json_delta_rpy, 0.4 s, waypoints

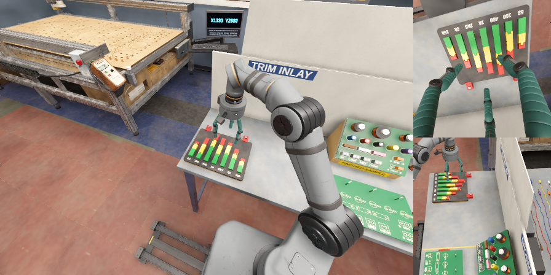R 492 273 128, -1 1 -100, -48 88 1, 97. Base. Camera 12 196 673, 60 23 -77, 35 -94 0

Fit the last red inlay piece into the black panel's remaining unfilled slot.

{"arm": {"position": {"x": 11.3, "y": 42.7, "z": 14.5}, "rotation": {"roll": 0.0, "pitch": -0.3, "yaw": 0.1}, "grip": 1.00}}
